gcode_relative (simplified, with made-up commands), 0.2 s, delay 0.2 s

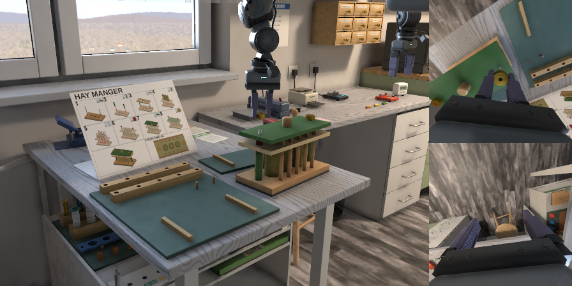R 254 -299 1042, 0 0 -100, 0 100 0, 94. L 239 440 984, 0 0 -100, 56 83 0, 29. Base. Camera -606 1207 1253, 78 -55 -30, -58 -81 0

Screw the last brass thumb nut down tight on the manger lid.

T2 G91 G1 X0.2 Y0.3 Z-11.9 A0.0 B0.0 C0.0 S22.3
